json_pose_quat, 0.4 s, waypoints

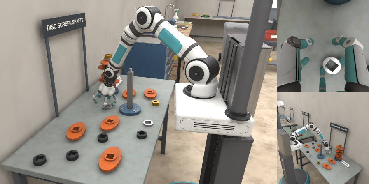R 603 -334 32, 28 -23 -93, -72 59 -37, 94, tips 0 -52 147, 49 -16 147, 35 45 147, -35 45 147, -49 -16 147. Base. Camera 215 965 703, 11 -91 -41, -99 -14 2
{"arm": {"position": [0.603, -0.334, 0.032], "rotation": [0.081, -0.421, 0.888, -0.168], "gripper": 0.094, "thumb": [0.000, -0.052, 0.147], "index": [0.049, -0.016, 0.147], "middle": [0.035, 0.045, 0.147], "ring": [-0.035, 0.045, 0.147], "little": [-0.049, -0.016, 0.147]}, "base": [0.000, 0.000, 0.000]}

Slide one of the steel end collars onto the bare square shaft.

{"arm": {"position": [0.602, -0.333, 0.035], "rotation": [0.080, -0.409, 0.894, -0.167], "gripper": 0.092, "thumb": [0.000, -0.053, 0.147], "index": [0.050, -0.016, 0.146], "middle": [0.026, 0.048, 0.147], "ring": [-0.026, 0.047, 0.147], "little": [-0.050, -0.016, 0.146]}}
